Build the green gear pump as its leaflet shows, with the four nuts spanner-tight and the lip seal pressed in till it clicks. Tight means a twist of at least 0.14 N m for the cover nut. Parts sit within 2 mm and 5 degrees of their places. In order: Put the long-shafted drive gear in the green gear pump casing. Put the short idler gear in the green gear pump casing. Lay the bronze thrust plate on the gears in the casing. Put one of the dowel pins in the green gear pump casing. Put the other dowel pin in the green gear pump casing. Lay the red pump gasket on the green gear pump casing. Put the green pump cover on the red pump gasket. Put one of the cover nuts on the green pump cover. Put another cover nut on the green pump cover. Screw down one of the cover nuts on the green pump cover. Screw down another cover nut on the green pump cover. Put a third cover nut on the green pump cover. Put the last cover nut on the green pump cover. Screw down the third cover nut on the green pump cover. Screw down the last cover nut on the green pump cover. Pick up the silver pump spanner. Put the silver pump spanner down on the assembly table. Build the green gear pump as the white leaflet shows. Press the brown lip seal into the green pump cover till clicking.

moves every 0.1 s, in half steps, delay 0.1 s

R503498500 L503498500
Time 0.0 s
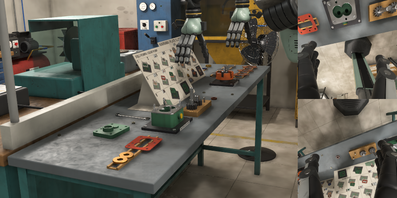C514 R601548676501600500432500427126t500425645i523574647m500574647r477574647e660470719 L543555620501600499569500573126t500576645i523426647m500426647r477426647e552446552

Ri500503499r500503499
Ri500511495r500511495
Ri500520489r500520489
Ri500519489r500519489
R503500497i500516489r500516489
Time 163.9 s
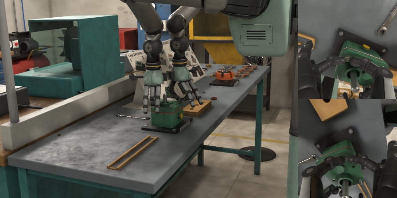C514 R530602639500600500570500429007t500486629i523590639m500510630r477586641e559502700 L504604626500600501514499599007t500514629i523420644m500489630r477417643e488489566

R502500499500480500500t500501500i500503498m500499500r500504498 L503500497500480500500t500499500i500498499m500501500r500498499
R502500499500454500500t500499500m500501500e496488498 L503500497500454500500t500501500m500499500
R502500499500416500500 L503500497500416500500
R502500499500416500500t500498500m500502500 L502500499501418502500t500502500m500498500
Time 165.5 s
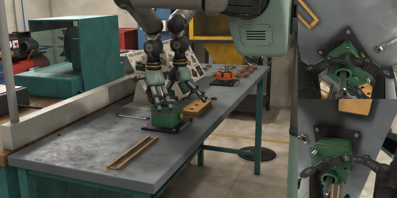C514 R530602640500600500597500477015t500483629i523602630m500515630r477601630e559499700 L504604626500600500460500591014t500517629i523399630m500485630r477398630e487494564

R502498499502450499500t500505500m500495500 L502498499502450499500t500495500m500504500
R502498499502412499500t500504498i500499501m500494497r500498501e492484491 L503500497503412500500t500497499i500501501m500505498r500501501
R502500499500424500500t500509495i500495504m500487492r500496504 L502500496501424502500t500499500i500500499m500500501r500499499e496516495
R503498497500460500500t500513492i500494505m500482487r500494505 L502498496500462500500t500501500m500500501
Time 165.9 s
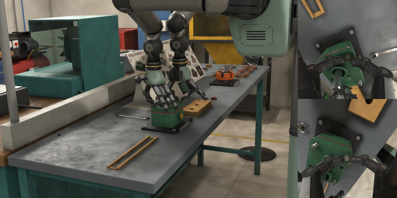C514 R530602640500600500599500512009t500485629i523602629m500511630r477602630e558497699 L504604626500600501431499572009t500515629i523398629m500488630r477398630e486498563

R503498497500522500500t500511493i500494505m500484489r500494505 L502498499500522500500t500497499i500501501m500504499r500501501
R503500497500572500500t500512493i500494505m500483490r500494505 L503500497498572501500i500501501m500506497r500504504
R503500497500596500500t500511494i500493505m500485491r500494505 L502498499498596501500
R503500497501600502500t500510494i500493505m500486492r500493505 L500500497499598498500t500496498i500501501
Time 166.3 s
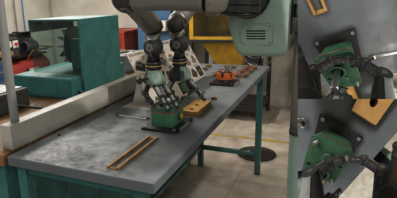C514 R530602640500600500599500512007t500486629i523596634m500511629r477596635e558497699 L504604625500600501431499572008t500515629i523401632m500489630r477398630e486496563

R502500496501600502500t500509495i500493504m500487493r500495503 L500500497499596498500i500502501m500506497
R502500496500594500500t500508495i500493504m500489494e501512502 L500500497498590501500t500495498i500503502m500507497r500502502e510472515
R502500499500558500500t500507496i500493504m500490495r500496502 L500500497500558500500t500494497i500503502r500503502
R502500499500520500500i500493504m500491495r500494503 L502500496500520500500i500506505m500508496r500503503
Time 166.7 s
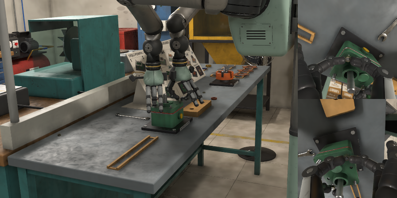C514 R530602640500600501577500436007t500486629i523587641m500511629r477589640e559501700 L503604626500600500506500600008t500515629i523403634m500489630r477402633e488490566

Ri500494503m500491496r500494503 L502500496t500493496i500507505m500509495r500503502
Rt500506496m500492496r500494503 Lm500510495r500501501
R502500499500498500500t500505497i500499500m500494497r500497502 L502500496500496500500t500494497i500501501m500508496
R502500499500488500500t500502499i500501499m500498499r500501500 L502500496500486500500t500498499i500497498m500503499
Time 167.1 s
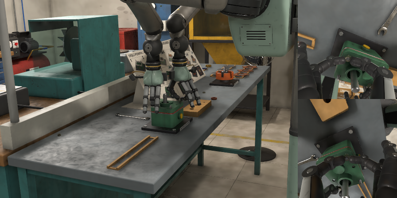C514 R530602640500600500571500429007t500486629i523580644m500511630r477582643e559501700 L504604626500600500515500599008t500515629i523410639m500489630r477406637e488489566

R502500499500470500500t500499500i500502499m500501500r500503498 L502500496500470500500t500501500i500497498m500499500r500499500
R502500499500434500500 L502500499501434502500
R503500497500410500500t500498500m500501500 L502500499501408502500t500502500i500497498m500498500
R503498497500436500500t500498500m500501500 L500498497502434499500m500498500
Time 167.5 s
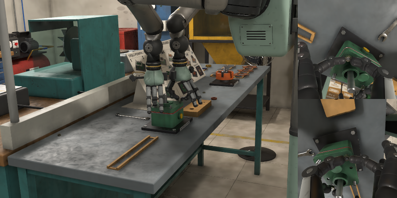C514 R530602640500600500587500451008t500485629i523581644m500511630r477583643e559500700 L504604625500600500488500599008t500515629i523409639m500489630r477406637e487492565

R503498497500476500500t500497500m500503500 Lt500503500m500497500
Li500499499
Lt500501500i500496496m500498500r500495496
R502498499500494500500t500503500i500521486m500499501r500519487 L503500500500492500500t500497500i500491492m500501500r500491492
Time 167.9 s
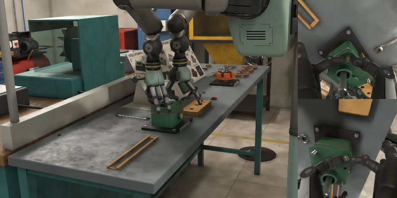C514 R531602640500600500598500478013t500483629i523581643m500514630r477584642e559499700 L504604625500600501460500591014t500518629i523406637m500486630r477407637e486495563

R499498498500452500500t500502500m500500501e495488494 L503500500500450500500t500498500m500501500
R499500498500414500500t500506498i500514490m500494497r500511492 L503498500501412502500t500495498i500497497m500506497r500495495
R502500499500424500500i500500499m500493497r500500499 L502498499501424502500t500499500i500498498m500501500r500494495
R502498499500460500500i500496503m500495498r500497502 L503498497500462500500t500499500
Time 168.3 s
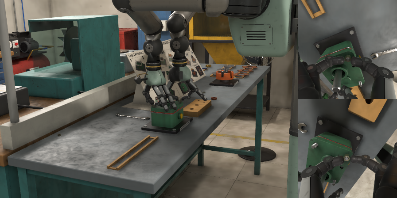C514 R530602640500600500599500511011t500484629i523600632m500513630r477601631e558497699 L504604626500600501431499572010t500516628i523399630m500487629r477403634e486498563

R502498499500522500500i500496503r500495504 L502498499498522501500t500495498i500501501m500508497r500497497e502488509
R503498497500574500500t500504498m500495498r500497503 L502500499498574501500t500489494i500503503m500517490r500503502
R503500497501594502500t500505498i500496503m500494497r500496503 L502500499500594500500t500488492i500505504m500518488r500506505
R503500497500596500500t500506497i500496503m500493496r500495503 L502500496500596500500t500487493i500506505m500519488r500506505
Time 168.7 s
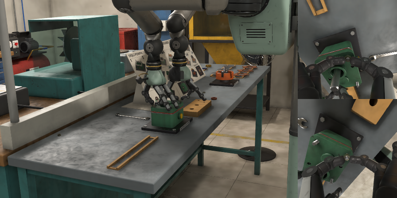C514 R530602640500600500600500502008t500486629i523596635m500511630r477596634e558497699 L504604625499600500438500579008t500514629i523400631m500489630r477400632e486496564

R502500499500598500500i500495503m500492496 L500500497498600501500t500489493i500506505m500517489r500506505
R502500499500590500500t500507497i500495503r500496503e500514503 L500500497498592501500t500490494i500507505m500515491r500507505e511474517
R502500499500556500500i500495503m500490495r500496503 L500500497499556498500t500491495i500507504m500514492r500507505
R503500497500522500500t500508496i500496503m500489494r500494503 Lt500492496i500507504m500513493
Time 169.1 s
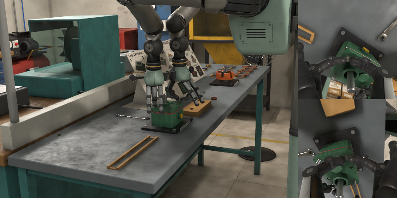C514 R530602639500600500582500442007t500486629i523591638m500511630r477591637e559501700 L504604626500600500498499600007t500514628i523406636m500489630r477406637e488491566

Ri500495503r500494503 L500500497500502500500i500507504m500512494r500504502
Ri500494503r500493504 Lt500493496i500506504m500511494r500502501
R503500497500496500500t500506497m500492496r500497502 L500500497501496502500t500495497i500504502m500508496
R503500497500486500500t500502499i500501500m500497499r500501500 L500500497500486500500t500498499i500499499m500503499r500498499
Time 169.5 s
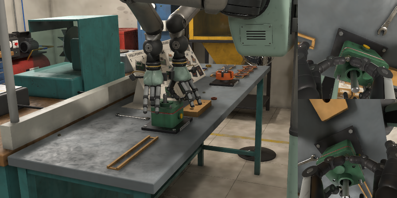C514 R530602639500600500570500429007t500486629i523584642m500511630r477584642e559502700 L504604626500600500515500599007t500514629i523415641m500489630r477414641e488490566

R503500497500470500500t500499500i500504498m500501500r500504498 L503500497500470500500t500501500i500496497m500499500
R503500500500432500500i500504498r500503498 L503500497500434500500
R503500500500406500500t500499500m500502500e496482495 L503500497500408500500t500501500m500498500
R502498499500434500500t500498500 L500500497500434500500t500502500
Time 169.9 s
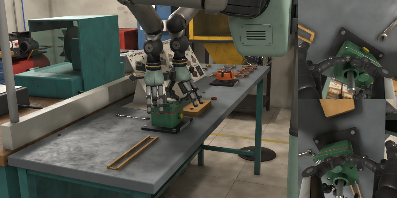C514 R530602640500600500586500450008t500485629i523586641m500511630r477585641e559501700 L504604626500600500488500599008t500515629i523414640m500489630r477411640e487492565

R502498496500476500500t500497500m500503500 L500500497501474502500t500503500m500497500
Rm500502500 Lm500498500
Rt500499500i500506496m500502500r500506496
R502498499500492500500t500503500i500516489m500499501r500517488 L503498500500494500500t500497500i500485490m500501500r500486489
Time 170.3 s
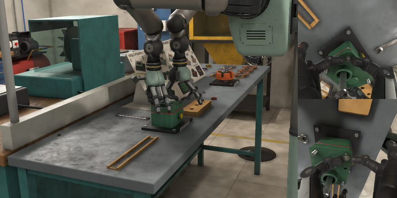C514 R530602639500600500597500477013t500483629i523587640m500514630r477586641e559499699 L504604625499600500459500591013t500517629i523413639m500486630r477411640e487495564

R502500499500450500500t500502500m500500501 L503498500500452500500t500498500m500501500
R500500500502412499500t500505498i500506495m500494497r500507495 L503498500502414499500t500495498i500491494m500506497r500491493
R502498499502422499500t500506497i500499501m500491495r500497503 L502498499502422499500t500499500i500496497m500501500r500495496
R502498496500460500500t500503499i500498501m500496498r500494505 L502498496500460500500r500498498
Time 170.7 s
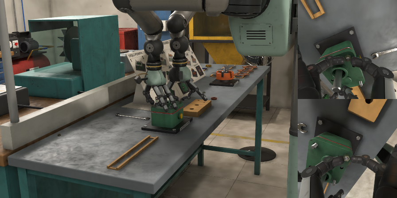C514 R530602640500600500599500511011t500485629i523600631m500513630r477601630e558497699 L504604626500600500432500573010t500515628i523399631m500488629r477399631e486498563

R503498497498522501500t500503499m500497499r500496503 L500498497500520500500t500495497i500501501m500508496r500501501e501486504
R503498497500572503500t500504499i500499500m500496499r500499501 L502498499498572501500t500489494i500505504m500517490r500504504
R503500497501594502500t500505498i500496503m500495498r500498501 L502498499498596501500t500488493i500507506m500518489r500506505
R503500497500600500500t500506497m500494497e501516502 L500498497500600500500t500488493i500507505r500507506e504488505
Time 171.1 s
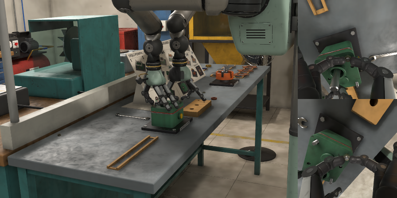C514 R530602640500600500599500512008t500486629i523597633m500511629r477596635e558498699 L504604625500600500431500572008t500514628i523399631m500489629r477400631e487496564

R502500499500600500500i500496503m500493497 L500498497500600500500t500489494i500506505m500517490r500507505e506474508
R502500499500592500500t500507496i500494504m500492496r500495503 L500500497500590500500t500490494i500507505m500515491r500506504
R503500497500558500500i500494504m500491495r500494504 L500500497498556501500t500491495i500507504m500513492r500503502
Rt500508496i500494504m500490495r500494504 Lt500492496i500505503m500511494
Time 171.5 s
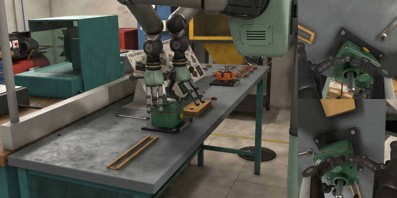C514 R530602639500600500577500436007t500486629i523592637m500511629r477593637e559501700 L504604626500600501505499600007t500514629i523408638m500489630r477411640e488491566

Ri500493504m500489494r500494504 Lt500493496i500504503m500510494r500498499
Ri500493504r500493504 L502500496500500500500t500494497i500506503m500509495
Ri500494503m500490495r500493504 Li500503502m500508495
Rt500506497m500492496r500497502 L502500499500498500500t500496498i500499499m500506497
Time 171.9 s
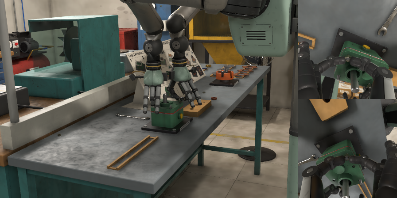C514 R530602639500600500570500429007t500486629i523585641m500511629r477586641e559502700 L504604626500600500514500599007t500514629i523413641m500489630r477413641e488490566

R504500499500486500500t500502499i500501499m500497499r500502499 L503500497500486500500t500499499m500502499r500501500
R504502499500468500500t500499500i500504498m500501500r500504498 L503500497500470500500t500501500m500499500r500501501
R503502500500432500500 L503500497502434499500
R502500499500406500500t500499500e495484494 L502500499503408500500t500501500m500498500r500501501
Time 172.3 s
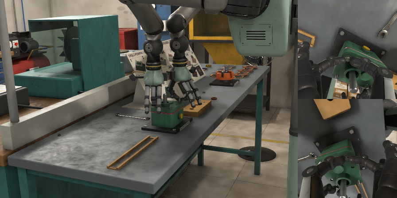C514 R530602639500600500578500437007t500486629i523583643m500511630r477584642e559501700 L504604625500600500504500600007t500515629i523414641m500489630r477413641e488491566

R503498497500434500500t500498500m500502500r500501499 L502498499501436502500t500502500r500501500
Rt500497500m500503500 L502498499500476500500t500503500m500497500
Rm500502500
R502500499502500499500t500498500 Lt500501500i500492495r500491494
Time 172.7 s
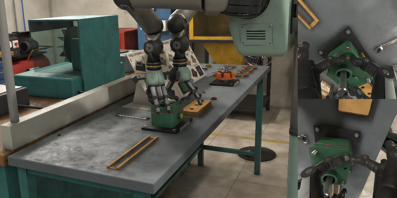C514 R531602639500600500597500477012t500483629i523585642m500513630r477586641e559499700 L504604625500600500460500591011t500516629i523414641m500487630r477416643e487495564

Rt500499500i500506496m500501500r500506496 Li500488492r500484489
R500498497500500500500t500501500i500512492r500511493 Li500489492
R500498497500492500500t500503500i500516488m500499501r500516489 L500500497500492500500t500497500i500491492m500501500r500487489
R500498500500450500500 L502500499500450500500i500494495m500502500
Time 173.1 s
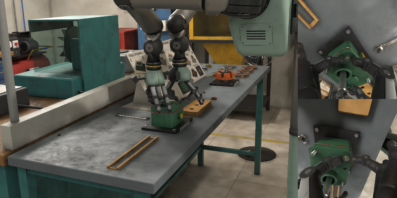C514 R531603639500600500597500477015t500482629i523590638m500514630r477591638e558499699 L504604626500600500460500592014t500518629i523403634m500485630r477405636e487495564

R500498500500412500500t500504498i500505496m500494498r500504496 L503498497500412500500t500496498i500496497m500506497r500496496
R502498499500424500500t500504498i500499502r500498502 L502498499501424502500t500499500i500496496m500501500r500496496
R502498499500462500500r500495504 L500498497501462502500t500501500
R502498499500522500500t500504499i500495504m500496498r500495504e501498502 L500498497500522500500t500495498i500501501m500508497r500497497e500488503
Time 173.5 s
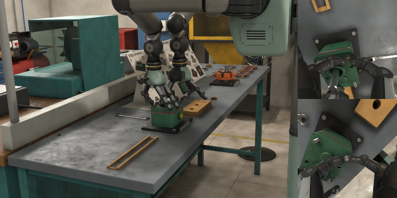C514 R530602640500600500598500519009t500485628i523601630m500511629r477601631e558497699 L504604626500600500426500567008t500515628i523399631m500489629r477402633e486499563

R503498497498572501500m500495498 L502498496500572500500t500489494i500506505m500516490r500500499
R503498497498594501500t500505498i500496503m500494497r500496503 L502498499500594500500t500500501i500499500m500499501r500495495
R503500497500600500500t500506497i500495503m500493496r500495503 L502500499498600501500t500495497i500501500m500507496r500495496
R502500496500598500500i500494504m500492496r500495503e497514500 L500500497498600501500t500491495i500504503m500513492r500498498
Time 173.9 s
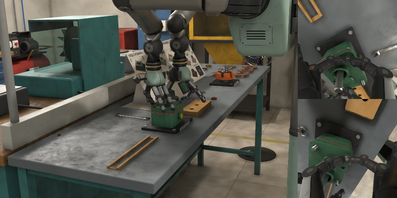C514 R530602640500600499599500484007t500486629i523596635m500511630r477595635e559499700 L504604625500600500453500588007t500514629i523401633m500489629r477405635e487495564

R502500496500592500500t500507496i500494504m500491495r500495503 L500500497499592498500t500490494i500506505m500515491r500503502e510474515
R503500497500558500500i500495503m500490495r500495503 L502500496500556500500i500506505r500506505
Rt500508496i500494504m500489494r500495503 L502500496500518500500t500491495i500507505m500514492r500507505
Ri500493504r500494503 Li500507504m500513493r500507505
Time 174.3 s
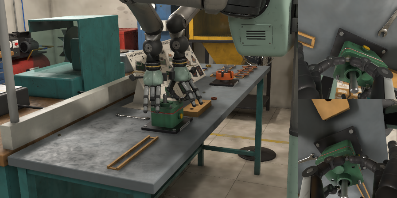C514 R530602639500600500571500430007t500486629i523589639m500511630r477589639e559501700 L503604626500600500513500599007t500514628i523405636m500489630r477405635e488490566

R502500499500500500500i500493504r500494503 Lt500492496i500507504m500512494r500506504
Rt500507496i500494503m500490494r500495503 L502498499500500500500i500507504m500511494r500506503
Ri500495502r500496502 Li500507504
Rr500496502 Li500507504r500504502
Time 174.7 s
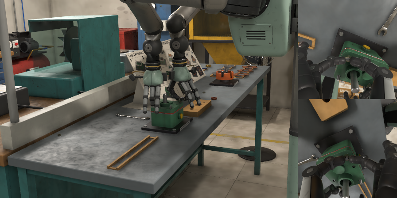C514 R530602639500600500570500429007t500486629i523581644m500511630r477582643e559501700 L503604626500600500515500599007t500514629i523414641m500489630r477413641e488490566

Li500506503r500505503
Rt500506497m500491496 Lt500494496m500510494
R503500497500488500500t500503499m500496498r500501500 L503500497501490502500t500497499i500499500m500504498r500501500
R503500497500474500500t500499500i500501500m500500501 L503500497501474502500t500501500i500497498m500500501r500497498
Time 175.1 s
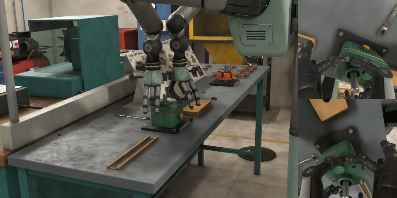C514 R530602639500600500570500429007t500486629i523578645m500511630r477579644e559501700 L503604626500600500515500599007t500514629i523421645m500489630r477419644e488490566

R503500497500440500500m500501500r500501499 L503500497500442500500m500499500
R502500499502406499500t500499500 L503500497500408500500i500498499
R502500499502426499500t500499500m500502500 L500500497500426500500t500502500m500498500
R500498497500470500500t500498500m500503500 L500500497500468500500t500503500m500497500
